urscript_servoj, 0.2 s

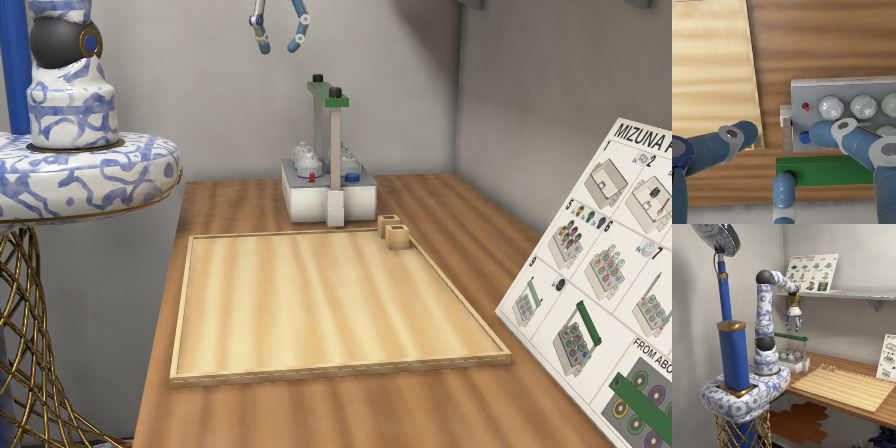R joints -56 -2 -47 114 -1 66 -48, 403 47 340, 2 1 -100, 55 84 2, 44, tips 0 -30 146, 26 15 146, -26 15 146. Torso joints 586. Base. Camera 315 -1283 394, 14 95 -28, 99 -15 0
servoj([-0.9781, -0.0305, -0.8270, 1.9935, -0.0220, 1.1482, -0.8298])
rq_move(175)
set_thumb([0.000, -0.030, 0.146])
set_index([0.026, 0.015, 0.146])
set_middle([-0.026, 0.015, 0.146])
set_torso([0.586])
set_base([0.000, 0.000, 0.0000])

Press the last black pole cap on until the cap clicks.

servoj([-0.9800, -0.0461, -0.8160, 2.0395, -0.0358, 1.1234, -0.8098])
rq_move(176)
set_index([0.026, 0.014, 0.146])
